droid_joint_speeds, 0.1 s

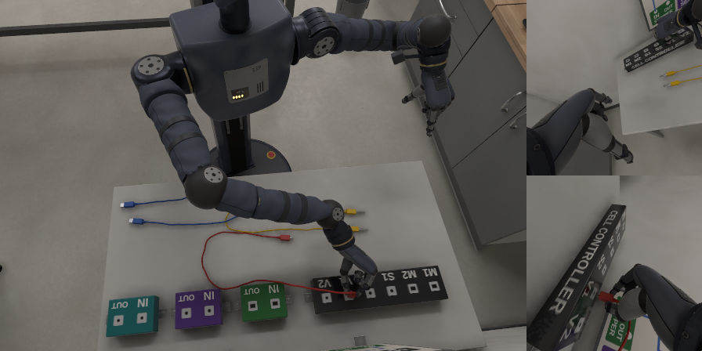R joints 93 -1 -118 71 30 -52 32, 709 54 93, 69 -46 -56, 54 84 -3, 5, tips 16 32 124, 16 58 126, 7 44 65, -10 43 57, -21 41 52. L joints -1 70 40 132 78 -101 28, 378 400 249, 0 0 -100, -100 0 0, 72, tips 15 12 123, 15 -106 124, 6 -44 74, -10 -40 66, -21 -39 60. Torso joints 685. Base. Camera 699 -212 985, -39 18 -90, 39 92 1

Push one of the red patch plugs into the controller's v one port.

[-0.03, 0.00, -0.01, -0.03, -0.03, 0.02, 0.01, 1.00, 0.000, 0.000, 0.000, 0.000, 0.000, 0.000, 0.000, 0.000, 0.000, 0.000, 0.000, 0.000, 0.000, 0.000, 0.000, 0.00, -0.01, 0.01, -0.01, 0.00, -0.01, -0.02, 0.25, 0.000, 0.000, 0.000, 0.000, 0.000, 0.000, 0.000, 0.000, 0.000, 0.000, 0.000, 0.000, 0.000, 0.000, 0.000, 0.000, 0.000, 0.000, 0.00]
